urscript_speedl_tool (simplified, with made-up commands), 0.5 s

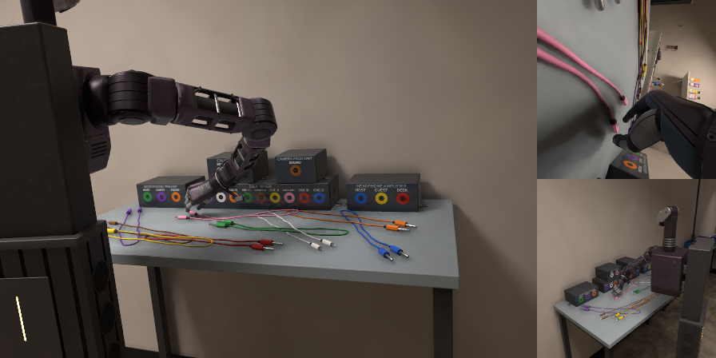R -264 340 1362, -44 63 64, -82 1 -57, 13, tips 13 21 105, 12 58 105, 5 36 62, -8 34 56, -18 33 50. Base. Camera 363, -2 19 98, 100 8 0

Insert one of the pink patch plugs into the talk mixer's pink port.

speedl(in_tool([0.018, 0.002, 0.014, -0.01, 0.00, 0.00]), a=5)
rq_move(216)
set_thumb([0.000, 0.000, 0.000])
set_index([0.000, 0.000, 0.000])
set_middle([0.000, 0.000, 0.000])
set_ring([0.000, 0.000, 0.000])
set_little([0.000, 0.000, 0.000])
set_base([0.000, 0.000, 0.000])
